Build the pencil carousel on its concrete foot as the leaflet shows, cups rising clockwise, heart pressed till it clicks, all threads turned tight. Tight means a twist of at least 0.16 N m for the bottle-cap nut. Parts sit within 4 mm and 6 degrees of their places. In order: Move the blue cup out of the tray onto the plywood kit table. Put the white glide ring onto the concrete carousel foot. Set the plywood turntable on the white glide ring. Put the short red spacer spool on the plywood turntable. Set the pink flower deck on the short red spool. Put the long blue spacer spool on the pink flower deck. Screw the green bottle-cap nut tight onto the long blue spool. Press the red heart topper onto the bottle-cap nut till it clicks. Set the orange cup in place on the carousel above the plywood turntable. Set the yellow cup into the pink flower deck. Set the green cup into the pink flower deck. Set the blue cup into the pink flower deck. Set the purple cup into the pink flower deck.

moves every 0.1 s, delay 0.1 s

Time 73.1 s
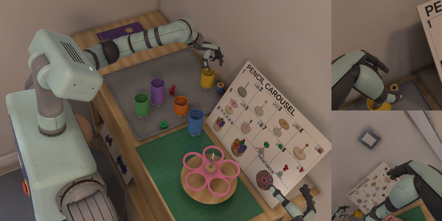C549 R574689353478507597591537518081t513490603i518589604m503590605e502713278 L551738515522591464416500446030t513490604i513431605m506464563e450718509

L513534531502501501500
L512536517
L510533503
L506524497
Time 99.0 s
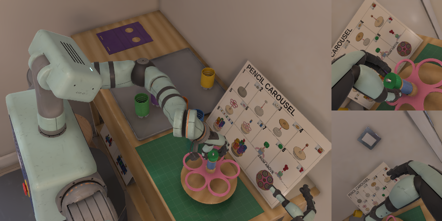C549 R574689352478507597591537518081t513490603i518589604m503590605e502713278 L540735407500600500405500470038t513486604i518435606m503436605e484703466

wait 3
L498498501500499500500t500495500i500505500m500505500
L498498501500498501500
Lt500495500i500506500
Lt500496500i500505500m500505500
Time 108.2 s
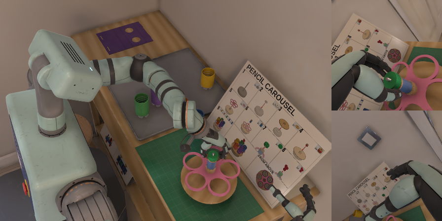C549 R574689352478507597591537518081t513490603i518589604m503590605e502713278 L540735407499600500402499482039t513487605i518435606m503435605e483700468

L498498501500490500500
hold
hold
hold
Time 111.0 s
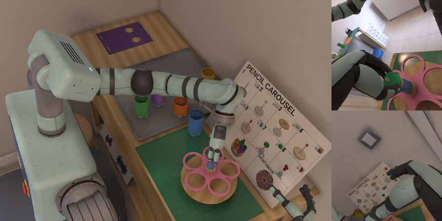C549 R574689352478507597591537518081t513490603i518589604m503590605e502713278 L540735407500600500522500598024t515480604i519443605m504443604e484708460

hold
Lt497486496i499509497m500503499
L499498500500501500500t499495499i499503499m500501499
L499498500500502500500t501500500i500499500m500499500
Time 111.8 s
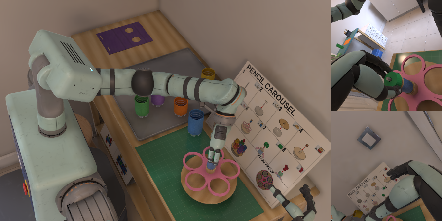C549 R574689352478506597591537518081t513490603i518589604m503590605e502713278 L540735407500600501517500598029t516483604i519441605m504441605e484708459

L497498501499455499500t498504500i499495500
L497498501499453499500t498503500m500497500e489510527
L498498500499453500500m500498501
L499498499500453500500t499500500
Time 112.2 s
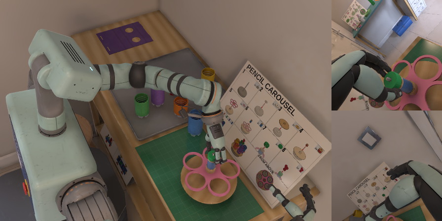C549 R574689353478507597591537518081t513490603i518589604m503590605e502712278 L540735407500600501451500587037t514486604i518436605m504437605e479713474

L499499500500454500500e500490506
L499499500499453500500
L498499500499453500500
L498498500500453500500
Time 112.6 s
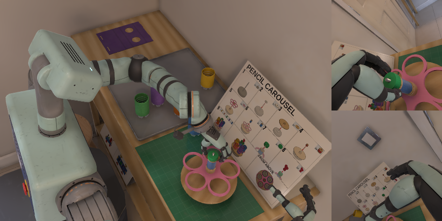C549 R574689352478507597591537518081t513490603i518589604m503590605e502713278 L540736407500600500403500526038t513486604i518435605m504435606e480706476

L499498500500453500500
L499497500500456499500
L499497500500473499500
L498498501500491500500
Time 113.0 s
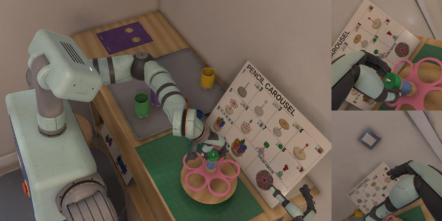C549 R574689352478506597591537518081t513490603i518589604m503590605e502713278 L540735407500600501405501470038t513486604i518435605m504435606e483698468

hold
hold
hold
hold
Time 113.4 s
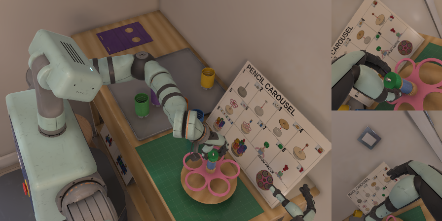C549 R574689353478507597591537518081t513490603i518589604m503590605e502712278 L540735407500600500406500467038t513486604i518435605m504435606e484697466

L499498499500498500500t499495500i500505500m500505500
hold
L499499501499499500500m500506500
Lt500496500i500504500m500505500
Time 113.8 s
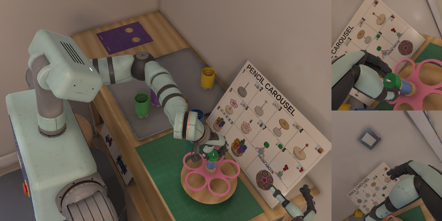C549 R574689352478507597591537518081t513490603i518589604m503590605e502713278 L540735407500600500406500465030t512482604i518439605m504439606e484696466

Lt500501500i500504500
Lt501495499i500502499m500501499
Lt501487497i499506498m500503498
L498498500500503500500t502479494i499510497m500505497
L498498500500520500500m500506498
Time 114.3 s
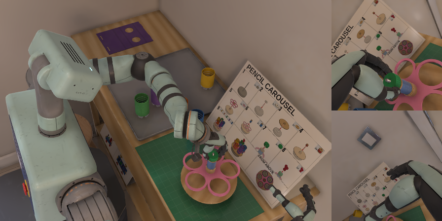C549 R574689352478507597591537518081t513490603i518589604m503590605e502713278 L540735407500600500406500465026t513481604i518443604m504442605e484697466

L499498501500537500500t500487497i500507499m500505499
L499498501500545500500t500487497i500508499m500506499
L499498501500547500500t500484496i500509498m500506498
L499499501500547500500t500482495i500510497m500507498
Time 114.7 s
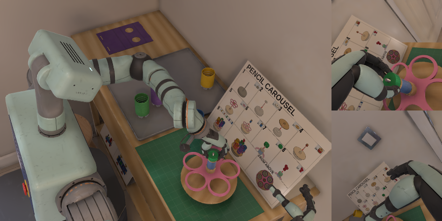C549 R574689353478507597591537518081t513490603i518589604m503590605e502712278 L540735407499600500402499520025t514480604i518443605m503443605e480706476

L499499501500547500500t500481495i500511497e495521504
L500498501499548500500
L500498501499547500500m501506498
L500498501499547500500
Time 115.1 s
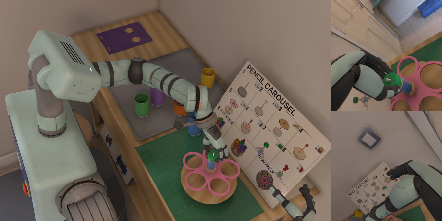C549 R574689352478507597591537518081t513490603i518589604m503590605e502713278 L540735407499600501433499574024t514480604i518444605m503444605e479712477

L500498500500547500500
L500499500500547500500t498482495i499510497m500505498
L499498500499544500500
L499498500499528500500t496483495
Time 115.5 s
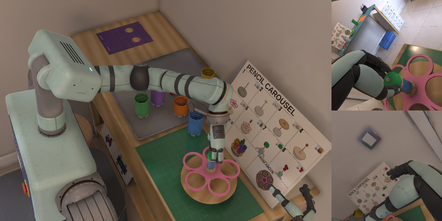C549 R574689352478507597591537518081t513490603i518589604m503590605e502713278 L540735407500600500505500600024t515480604i519443605m503444605e484708462

hold
hold
hold
L499498500501501500500t497488497i499508498m501503499
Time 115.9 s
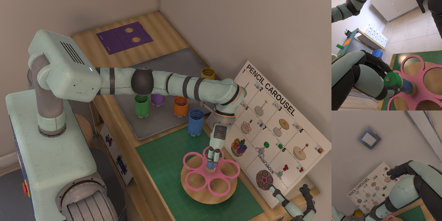C549 R574689353478507597591537518081t513490603i518589604m503590605e502713278 L540735407500600500522500598024t514479604i519443605m503444605e484707460

L500498500501502500500t499496499i500503499m500501499
Lt500501500i500499500m500499500
L499498500500497500500t500501500i500499500
L499498500500478500500t500502500i500498500m500498500
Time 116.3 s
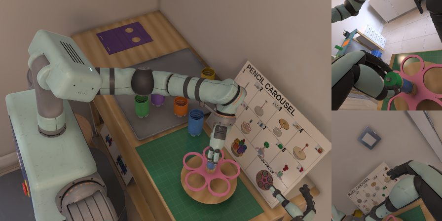C549 R574689352478507597591537518081t513490603i518589604m503590605e502713278 L540735407500600500523500597026t515481604i519442605m503443605e485707459

L499498500500458500500t500502500i500498500m500497500
L498499501500449500500t499504500i500495500m500494500e486516535
L497498501499448499500t499504500i499496500m500494500
L497498500499448499500
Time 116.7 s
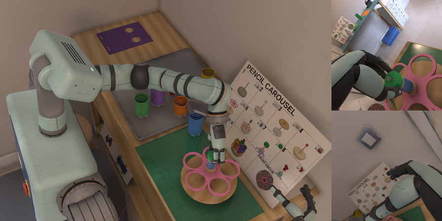C549 R574689353478507597591537518081t513490603i518589604m503590605e502713278 L541735407499600501461499592034t514484605i519438605m503439605e479712475

L498499499500448500500t499501500i499498500
L499498499500448500500t499500500e503485500
L499498500499447500500
L499498501499447500500
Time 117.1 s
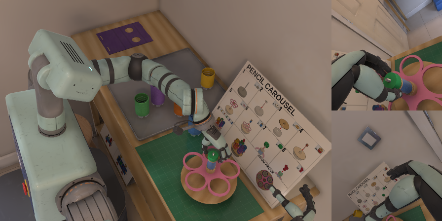C549 R574689352478507597591537518081t513490603i518589604m503590605e502713278 L540736407499600501407499537038t513486605i518435605m503435605e480705476

L499498500500447500500
L498498500500447500500
L498497500500451499500
L499497500501470499500
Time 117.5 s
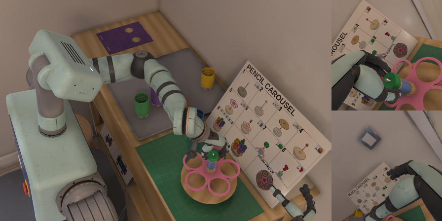C549 R574689352478507597591537518081t513490603i518589604m503590605e502713278 L540736407499600499405499468039t513486605i518435605m503435605e484696467

L499498501501489500500
hold
hold
L498498500
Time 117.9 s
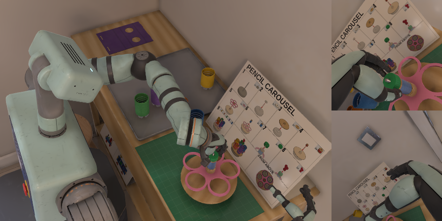C549 R574689352478507597591537518081t513490603i518589604m503590605e502713278 L540735407500600500417500443039t513486605i518435605m503435605e485690460

hold
hold
L498498500
hold
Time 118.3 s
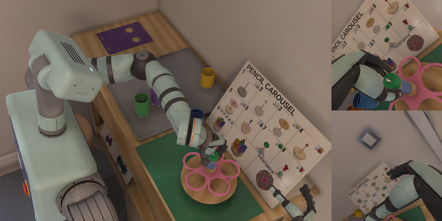C549 R574689352478507597591537518081t513490603i518589604m503590605e502713278 L540735407500600500417500444039t513486605i518435605m503435605e485690460

hold
L498499501499499500500t500497500i500503500m500502500
L498499502499498500500t500495500i500505500m500504500
Lt500495500m500504500
L499498501t500495500i500505500m500504500
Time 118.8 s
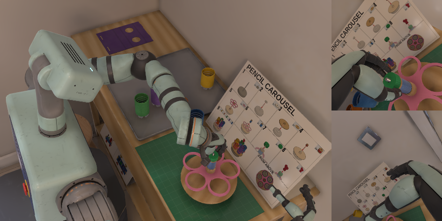C549 R574689352478507597591537518081t513490603i518589604m503590605e502713278 L540735407500600499418499442033t513484605i518438605m503438605e485690460

Lt499495500i500505500m500504500
Lt499501500m500504500
Lt500496499i500502500m501500500
L498498501500503500500t501488497i500506498m500501499
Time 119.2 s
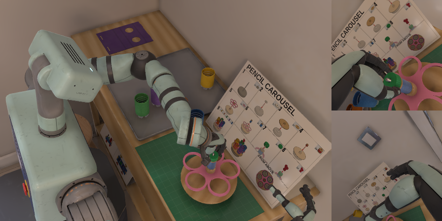C549 R574689352478507597591537518081t513490603i518589604m503590605e502713278 L540735407500600499418499442028t513483605i518442606m503442605e485690460

L498498500500520500500t502479495i499510497m500503499
L499499500500537500500t502479494i499512496m500505498
L499498501500545500500t502479494i499514496m500505499
L499498501500547499500m500505499
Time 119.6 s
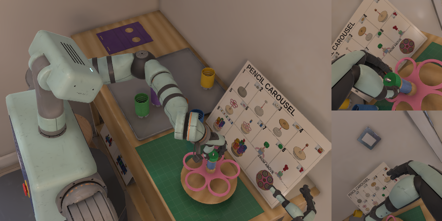C549 R574689352478507597591537518081t513490603i518589604m503590605e502713278 L540735407499600500403499477025t513480604i517442605m503443604e483699470

L499499501499547499500
L499498501499547500500
L499498501500548500500
L499499501500547500500
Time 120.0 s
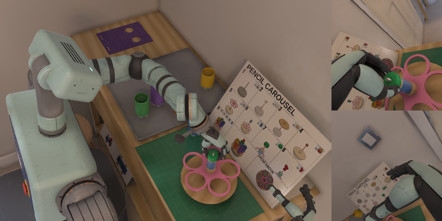C549 R574689352478507597591537518081t513490603i518589604m503590605e502713278 L540735407499600500408499538024t514480604i517442605m503443605e479707478

L499499501499547500500t499480494e501514490
L499498501499547500500
L499499501500547500500
L499499500500548500500t498482495i500514496
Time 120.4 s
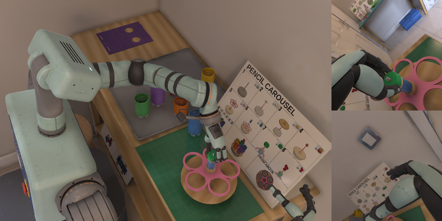C549 R574689352478507597591537518081t513490603i518589604m503590605e502712278 L540735408500600501463499593024t514479604i517442605m503443605e480712472

L499498500500548501500t498483495
L499498500500544501500i500513496
L499499500500527500500t498484495
L498499500500510500500
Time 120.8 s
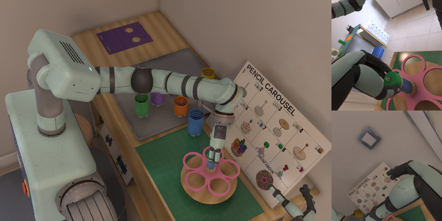C549 R574689352478507597591537518081t513490603i518589604m503590605e502712278 L540735407499600500528500596024t514479604i518442605m503443605e485705457

L498498501500502500500
Lt499482495
Lt499486497i499511498m501503499
L499498500501501500500t500495499i500504499m500501499
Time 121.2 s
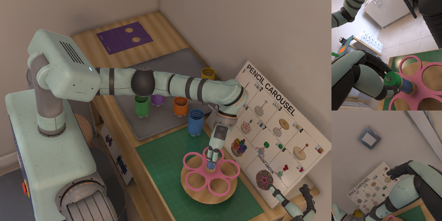C549 R574689353478507597591537518081t513490603i518589604m503590605e502712278 L540735407500600500532500595024t513479604i518442605m503443605e485705457

L499498500501502500500t500501500i500499500m500499500
Lt500502500
L498499500500497500500t499502500i500499500m500498500
L498499500500480500500t499503500i500498500m500498500
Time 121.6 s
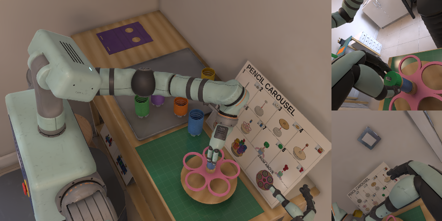C549 R574689352478507597591537518081t513490603i518589604m503590605e502712278 L540735407500600501534499594027t514481604i518440605m503442605e485704455

L498498501500461500500t499505500i500495500m500495500
L497498502500453500500t500505500m500495500
L497498501499451500500t500503500i500498500e487513533
L498498499499451499500
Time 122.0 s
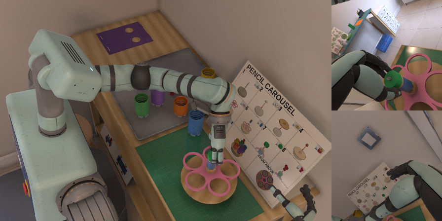C549 R574689353478507597591537518081t513490603i518589604m503590605e502712278 L540735408499600501476498597037t513486605i518435605m503437605e480711473

L499498499499452499500
L499499500499452500500
L498499501499451500500e503486501
L498498501500451500500
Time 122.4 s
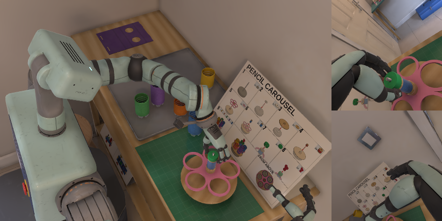C549 R574689352478507597591537518081t513490603i518589604m503590605e502713278 L540736407499600500417499555038t513486605i518436605m503436605e479707479

L499498500500451500500
L499498499499451500500
L499498500500455500500
L499497501500472499500
